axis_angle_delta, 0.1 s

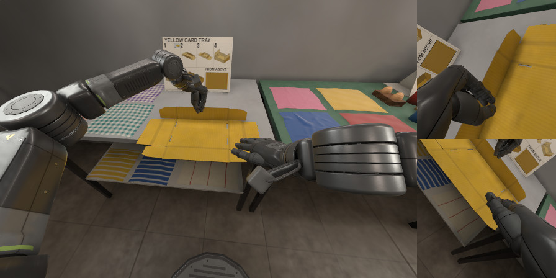R 367 -89 936, 0 0 -100, 92 39 0, 29, tips 56 103 74, 26 141 101, 5 154 102, -18 145 97, -40 123 85. L 664 105 932, -2 1 -100, -81 59 2, 1, tips 15 -36 125, 21 -50 126, 4 -55 126, -12 -55 122, -27 -60 110. Base. Head 6 36. Camera 164 9 1265, 70 9 -71, 10 -99 -2

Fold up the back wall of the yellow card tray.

right position: -1.0 2.8 -0.5; rotation: 0.00 0.11 0.99 0.5; gripper: 2.9; thumb: 0.0 0.0 0.0; index: 0.1 0.3 -0.3; middle: 0.0 0.0 0.0; ring: 0.0 -0.1 0.0; little: 0.0 0.0 0.0
left position: -1.4 1.2 0.0; rotation: -0.05 -0.06 -1.00 8.5; gripper: 0.0; thumb: 0.0 -0.5 0.0; index: 0.0 0.1 0.0; middle: 0.0 0.3 0.0; ring: 0.0 0.3 0.0; little: 0.0 0.6 0.0
base: 0.0 0.0 0.0
